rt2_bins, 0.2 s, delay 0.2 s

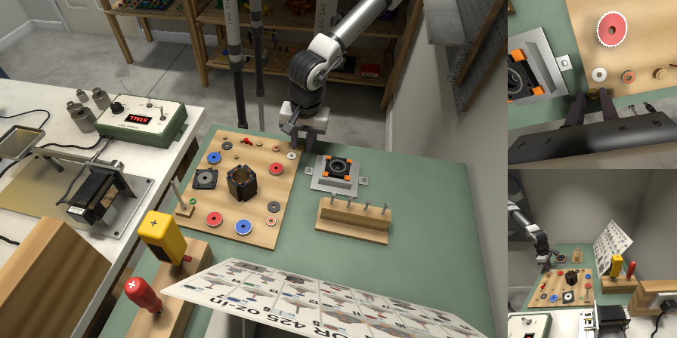R 557 182 24, 0 0 -100, -1 -100 0, 26. Base. Camera 1103 255 612, -58 -23 -78, -29 96 -7

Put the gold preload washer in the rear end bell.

0 128 128 128 128 128 128 195 128 128 128
